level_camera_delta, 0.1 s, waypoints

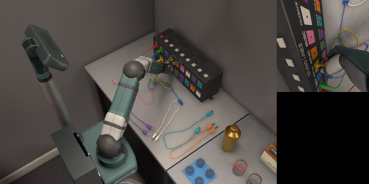R 116 1361 1315, 31 10 95, 9 99 -14, 1, tips 13 35 124, 16 60 125, 7 43 67. Base. Camera 1497, -5 78 62, 100 6 0

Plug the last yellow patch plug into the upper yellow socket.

R501500499501500499516t502489500i499508500m500501506 B500500501
